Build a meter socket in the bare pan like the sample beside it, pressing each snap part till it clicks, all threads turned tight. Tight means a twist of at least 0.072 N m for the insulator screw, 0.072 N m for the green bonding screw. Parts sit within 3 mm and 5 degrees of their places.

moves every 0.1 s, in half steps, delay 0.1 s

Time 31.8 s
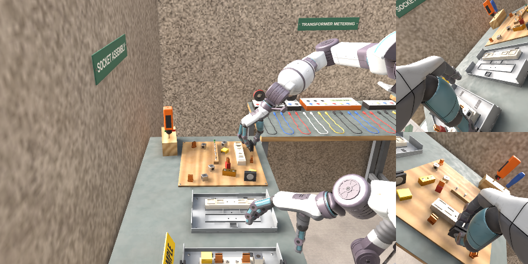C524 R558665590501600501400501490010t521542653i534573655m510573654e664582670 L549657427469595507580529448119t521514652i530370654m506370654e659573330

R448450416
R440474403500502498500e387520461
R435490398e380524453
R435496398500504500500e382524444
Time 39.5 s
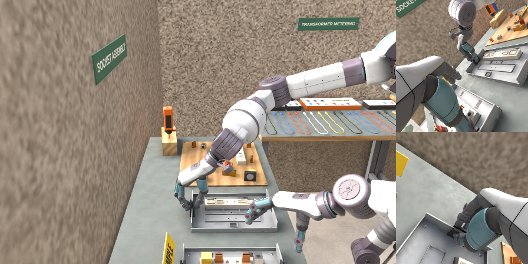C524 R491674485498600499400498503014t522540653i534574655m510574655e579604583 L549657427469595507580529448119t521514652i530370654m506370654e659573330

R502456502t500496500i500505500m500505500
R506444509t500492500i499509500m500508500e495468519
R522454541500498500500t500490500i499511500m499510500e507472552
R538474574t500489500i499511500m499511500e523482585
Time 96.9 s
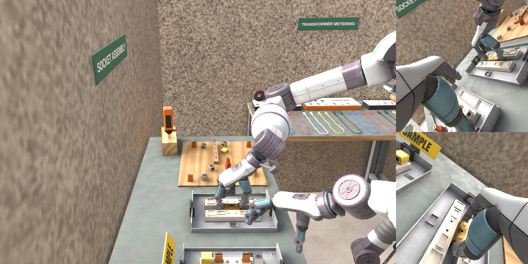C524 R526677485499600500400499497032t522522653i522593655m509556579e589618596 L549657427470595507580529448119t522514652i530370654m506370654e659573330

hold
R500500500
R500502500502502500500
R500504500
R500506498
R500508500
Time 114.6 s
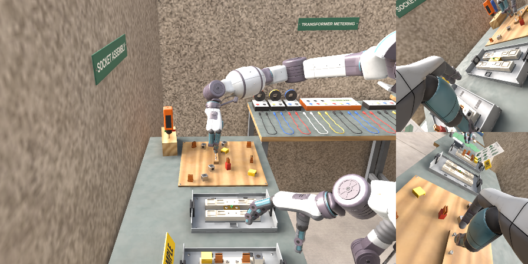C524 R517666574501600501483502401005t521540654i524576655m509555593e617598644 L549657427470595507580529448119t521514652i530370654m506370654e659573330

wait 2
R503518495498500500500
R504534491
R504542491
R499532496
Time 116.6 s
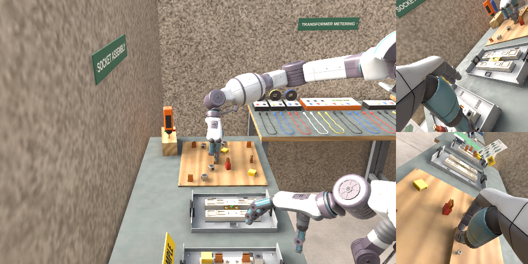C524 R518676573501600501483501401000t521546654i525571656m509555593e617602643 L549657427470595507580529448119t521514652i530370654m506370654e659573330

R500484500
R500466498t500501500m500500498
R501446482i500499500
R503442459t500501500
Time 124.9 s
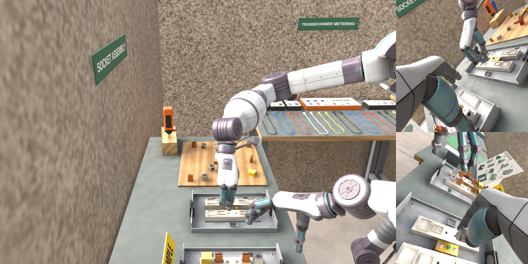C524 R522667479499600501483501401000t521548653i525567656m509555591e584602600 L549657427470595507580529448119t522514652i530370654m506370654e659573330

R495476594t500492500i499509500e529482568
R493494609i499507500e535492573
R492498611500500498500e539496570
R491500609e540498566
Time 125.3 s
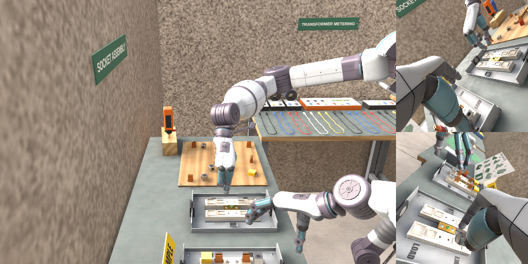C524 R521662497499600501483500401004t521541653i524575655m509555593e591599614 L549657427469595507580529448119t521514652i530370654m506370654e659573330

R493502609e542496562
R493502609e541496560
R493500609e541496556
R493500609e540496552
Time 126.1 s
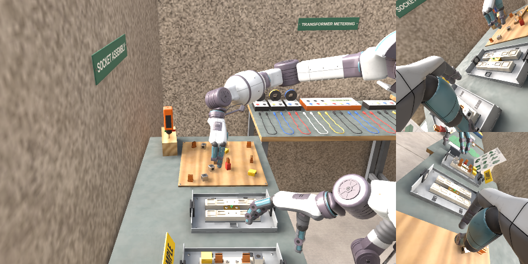C524 R518662541500600500483500401004t521540653i524576655m509555593e607598636 L549657427470595507580529448119t521514652i530370654m506370654e659573330

R493502609e535494536
R491500609e532494533
R491502605e529494527
R493514587
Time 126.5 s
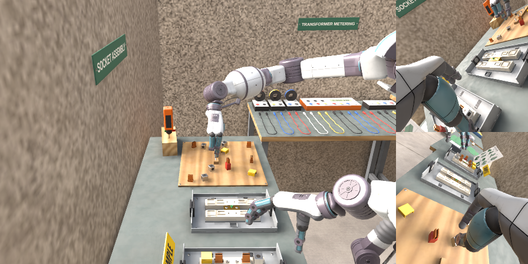C524 R517662560500600500483500401004t521540653i524576655m509555593e613597641 L549657427470595507580529448119t521514652i530370654m506370654e659573330

R497524560
R498524533
R497512517
R499504506
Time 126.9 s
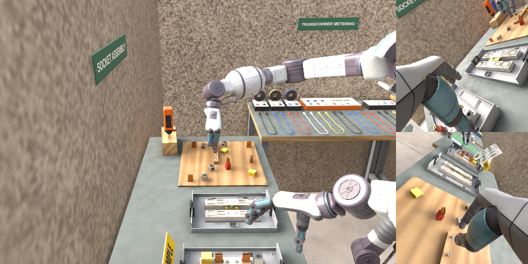C524 R516666574500600500483500401004t521540653i524576655m509555593e617598644 L549657427470595507580529448119t522514652i530370654m506370654e659573330

hold
hold
hold
R503516495
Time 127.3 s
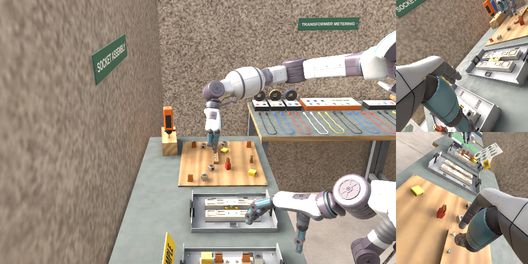C524 R516666574500600500483500401004t521540653i524576655m509555593e617598644 L549657427470595507580529448119t521514652i530370654m506370654e659573330

R505532493
R505540493
R502532498
R502526500
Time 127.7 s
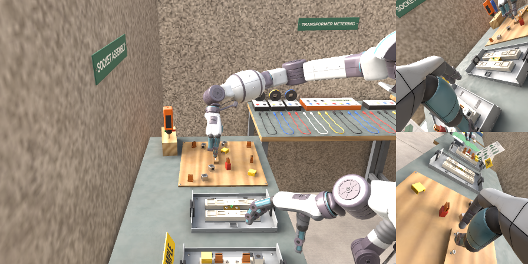C524 R517671573500600500483500401004t521540653i524576655m509555593e617600643 L549657427470595507580529448119t522514652i530370654m506370654e659573330

R500524500
R500514500e495498497
R500510500e496496499
hold
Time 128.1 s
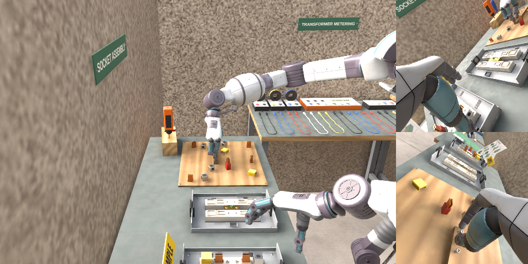C524 R517676573501600500483500401004t521540653i524576655m509555593e617602643 L549657427470595507580529448119t522514652i530370654m506370654e659573330

hold
hold
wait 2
Rt500505500i500495500
Rt500506500i501494500
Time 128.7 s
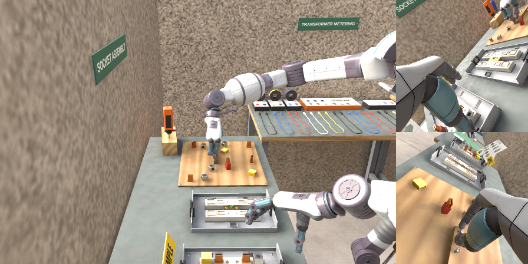C524 R517676573500600500483500401004t521540653i524576655m509555593e617602643 L549657427470595507580529448119t522514652i530370654m506370654e659573330

Rt500506500i501494500
Rt500505500i501493500
Rt500501499i500497499
Ri500498499m500500499
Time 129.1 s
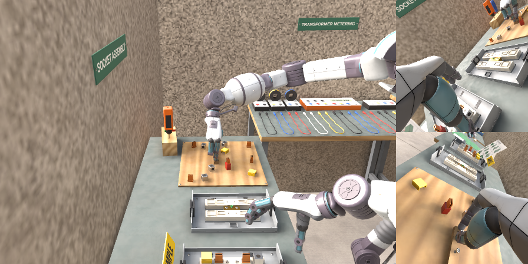C524 R517676573500600500483500401000t521545654i524571656m509555593e617602643 L549657427470595507580529448119t521514652i530370654m506370654e659573330

Ri500498498m500500498
Ri500500499
Ri500501499
hold
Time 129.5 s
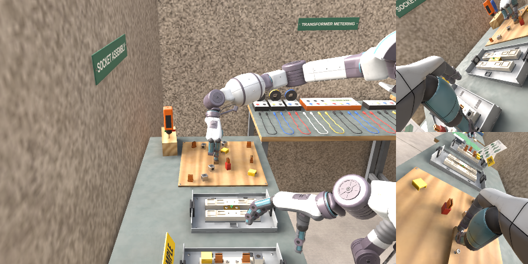C524 R517676573500600500483500401000t521543653i524568656m509555591e617602643 L549657427470595507580529448119t521514652i530370654m506370654e659573330

hold
Rt501504499i500500498m500500499
Rt501505499m500500498
R498496502m500500497
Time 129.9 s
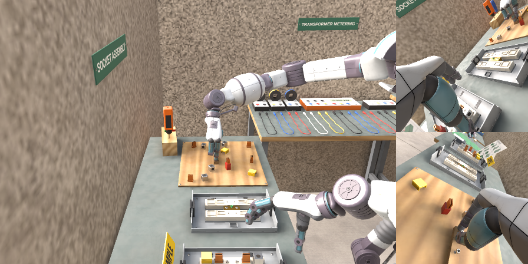C524 R517676573500600500483500401000t521544653i524569656m509555590e617602643 L549657427470595507580529448119t521514652i530370654m506370654e659573330

R500494502t501506499i501497499
R500490500t500504500m500500498
R500490500i500496500
R500492500
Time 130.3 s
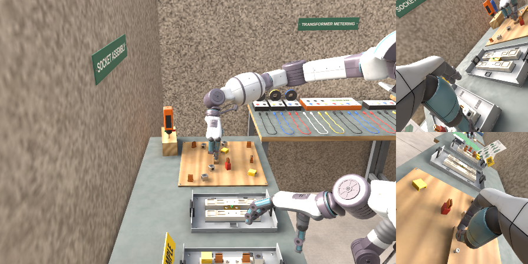C524 R517675573500600500483500401000t522549653i525567654m509555587e617601643 L549657427470595507580529448119t521514652i530370654m506370654e659573330

hold
R500500500
Rt500502499i500498499
hold
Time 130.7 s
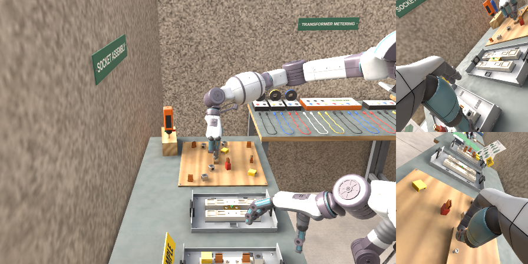C524 R517674573500600500483500401000t522549653i525566655m509555587e617601643 L549657427470595507580529448119t521514652i530370654m506370654e659573330

hold
R502504500
R506506499
R506508499
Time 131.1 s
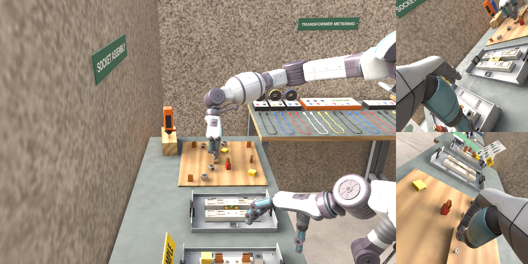C524 R517674573500600500483500401000t521549653i525566654m509555587e617601643 L549657427470595507580529448119t522514652i530370654m506370654e659573330

R506506499
R504506499
hold
hold
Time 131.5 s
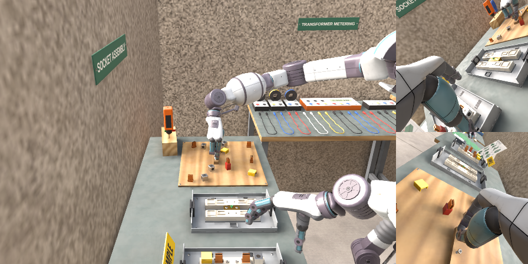C524 R518676573500600500483500401000t521549653i525566654m509555587e618602644 L549657427470595507580529448119t521514652i530370654m506370654e659573330

hold
Rt500501500i500499500
Rt500496500i499504500m500500502
Rt500492501i499509501m500500505
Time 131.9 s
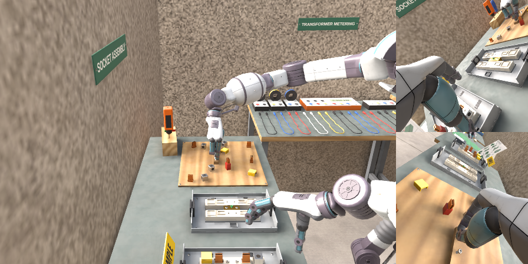C524 R518676573500600500483500401000t521548653i525566655m509555587e618602644 L549657427470595507580529448119t521514652i530370654m506370654e659573330

Rt500491500i499510500m500500506
hold
Rt500497500
hold
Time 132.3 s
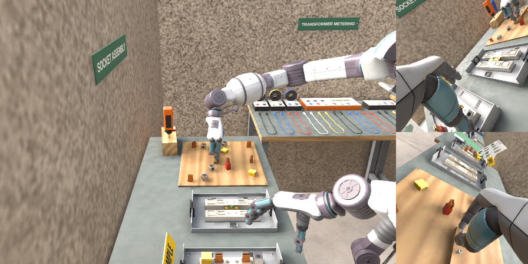C524 R518676573500600500483500401005t521540653i524576655m509555593e618602644 L549657427470595507580529448119t522514652i530370654m506370654e659573330

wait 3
R496500499
R492498499
R490498500
R490500502
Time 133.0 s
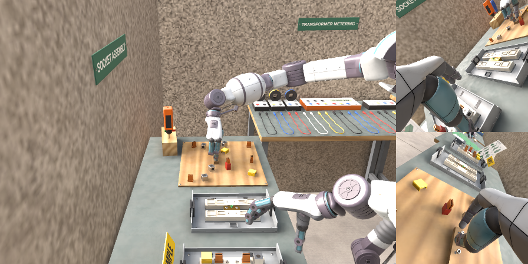C524 R517675573500600500483500401006t521540653i524576655m509555593e617602643 L549657427470595507580529448119t521514652i530370654m506370654e659573330

R494500501
hold
hold
hold
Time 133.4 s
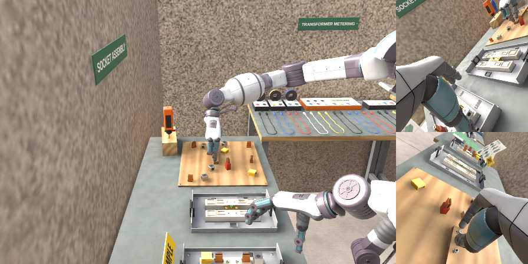C524 R516675573500600500483500401006t521540653i524576655m509555593e616602642 L549657427470595507580529448119t521514652i530370654m506370654e659573330

Rt500502500
R500502500t500505500i500497500
Rt500505500
Rt500505500i500497500
Rt500504500i500496500
Rt500504500
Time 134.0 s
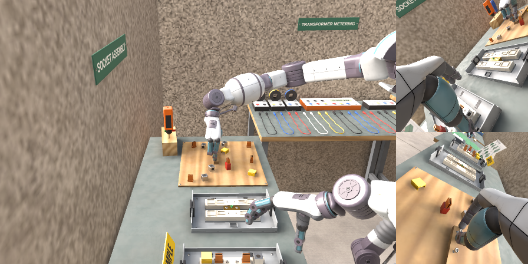C524 R516676573500600500483500401000t521545653i524573655m509555593e616602642 L549657427470595507580529448119t521514652i530370654m506370654e659573330

Rt500500499i500501500
Ri500501500m500500499
Rm500500498
Rt500501500i500498500
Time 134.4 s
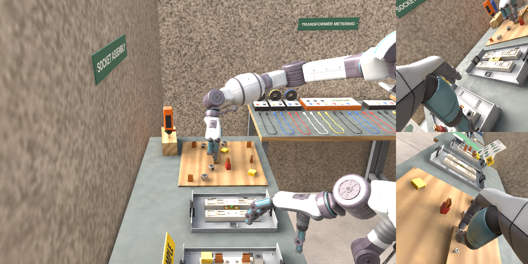C524 R516675573500600500483500401000t521546653i524574655m509555593e616602642 L549657427470595507580529448119t522514652i530370654m506370654e659573330

hold
Rm500500499
hold
hold
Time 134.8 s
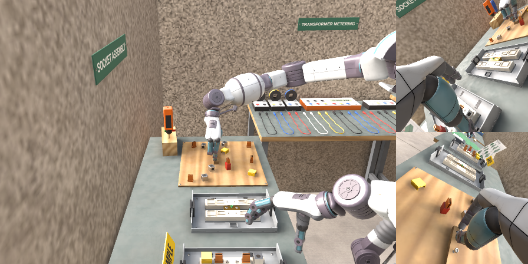C524 R516675573500600500483500401000t521546653i524573655m509555591e616602642 L549657427470595507580529448119t521514652i530370654m506370654e659573330

hold
R500498500
R500484500
R499466496
R501446482
R503442459e487474498
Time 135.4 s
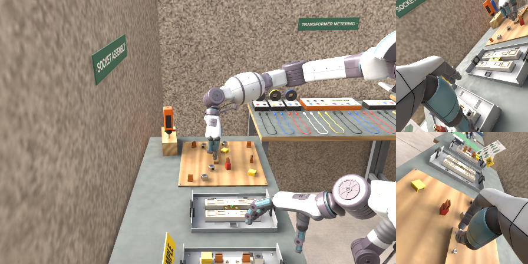C524 R516672573500600500483500401000t521546653i524573655m509555591e616601643 L549657427470595507580529448119t521514652i530370654m506370654e659573330

R505460426e477482488
R507482401e467494475
R508500387e463506466
R506498385e461506462
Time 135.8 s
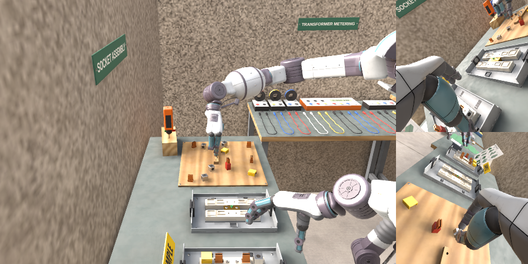C524 R517664560500600501483501401000t521546653i524573655m509555591e613598641 L549657427470595507580529448119t522514652i530370654m506370654e659573330

R506496385500500500500e460506458
R510502386e459508455
R508500387e459506453
R508500385e459506451
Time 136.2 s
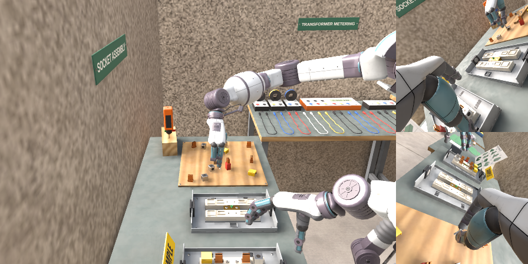C524 R518664537501600501483501401000t521546653i524573655m509555591e605599632 L549657427470595507580529448119t521514652i530370654m506370654e659573330

R508502385e458508447
R506498385e457504443
R506496387500500502500e458502438
R508500387e460504436
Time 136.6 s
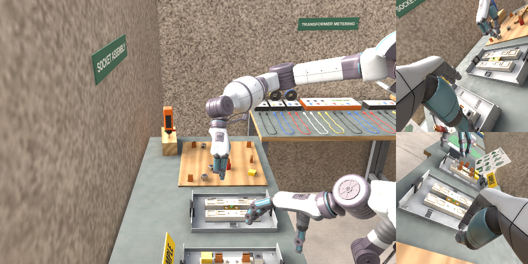C524 R520664514501600501483501401000t521546653i524573655m509555591e596600621 L549657427470595507580529448119t521514652i530370654m506370654e659573330

R508500387t500502500e459506432
R508500387e461504430
R507502391e465504429
R507504401e470504434
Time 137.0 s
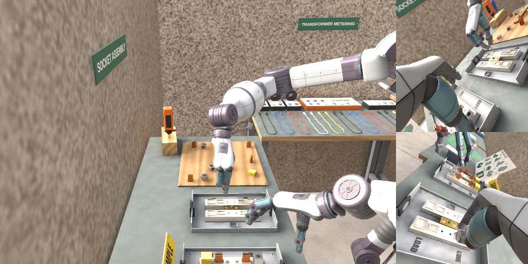C524 R521664489501600501483502401000t521546653i524573655m509555591e585600604 L549657427470595507580529448119t522514652i530370654m506370654e659573330

R506520434e483512452
R504530467
R500526490498500502500
R500516498
